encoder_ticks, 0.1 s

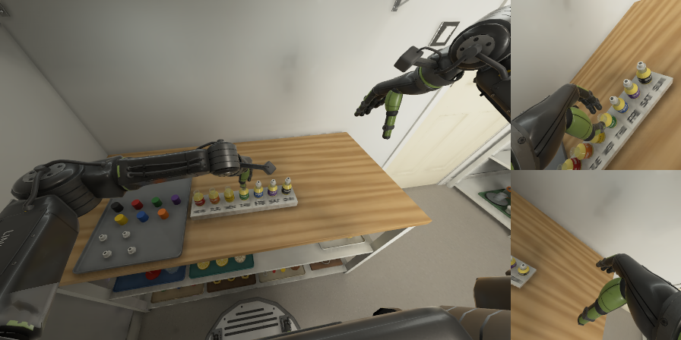R joints 100 75 -68 104 -98 87 -153, 468 -393 1119, 0 0 -100, 100 0 0, 96, tips 15 -12 123, 21 106 124, 4 106 125, -13 107 122, -28 104 102. L joints 83 19 -90 104 49 -75 70, 486 -39 913, 0 0 -100, -94 34 0, 23, tips 15 -28 124, 24 -65 125, 6 -66 125, -10 -41 64, -21 -39 58. Torso joints 388. Base. Camera 103 -16 1359, 69 -10 -71, -15 -99 0
3181,2906,1271,3229,937,3035,311,96,15,-12,123,21,106,124,4,106,125,-13,107,122,-28,104,102,2997,2267,1028,3233,2604,1198,2841,23,15,-28,124,24,-65,125,6,-66,125,-10,-41,64,-21,-39,58,388,0,0,2048

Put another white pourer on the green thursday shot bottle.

3180,2907,1270,3229,937,3033,310,96,15,-12,123,21,106,124,4,106,125,-13,107,122,-28,104,102,2990,2378,1017,3336,2595,1211,2842,23,15,-28,124,24,-66,125,6,-66,125,-10,-41,66,-21,-39,59,389,0,0,2048
